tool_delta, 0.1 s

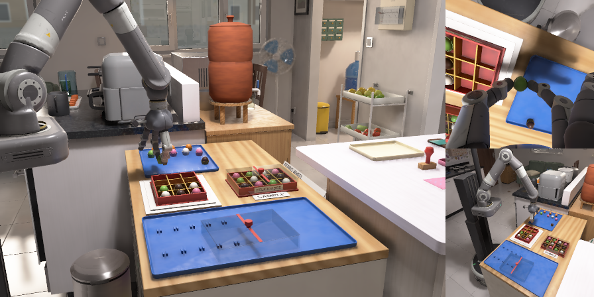R -225 453 1418, 1 100 -3, -52 3 86, 27, tips 0 -25 176, 30 125 157, 0 25 177, -30 125 157. Base. Camera 535, 0 29 96, 100 1 0

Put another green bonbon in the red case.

R489455499502499483485t500504499i500500499m500494498r500500499 B500500500
